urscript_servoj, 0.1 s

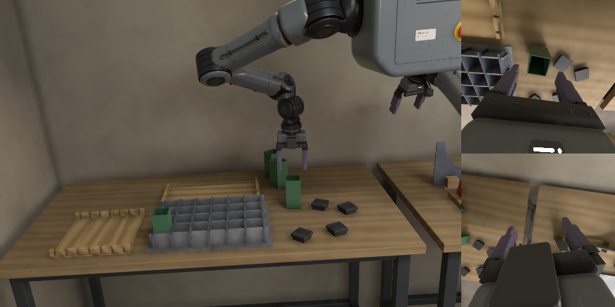R joints -14 -7 3 132 -23 -93 8, 408 -210 290, 43 4 -90, 15 -99 3, 94. L joints 54 54 -92 114 -68 -32 -52, 319 249 156, 0 0 -100, -28 -96 0, 74. Torso joints 689. Base. Camera -1074 647 742, 93 -13 -34, -16 -98 -8
servoj([-0.2439, -0.1257, 0.0576, 2.3092, -0.4092, -1.6185, 0.1422]) # right
rq_move(0) # right
servoj([0.9378, 0.9435, -1.6013, 1.9894, -1.1907, -0.5516, -0.9072]) # left
rq_move(54) # left
set_torso([0.689])
set_base([0.000, 0.000, 0.0000])

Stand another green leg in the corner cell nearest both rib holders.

servoj([-0.2433, -0.1279, 0.0592, 2.3090, -0.4090, -1.6186, 0.1394]) # right
servoj([0.9268, 0.9372, -1.6054, 1.9720, -1.1714, -0.5574, -0.9249]) # left
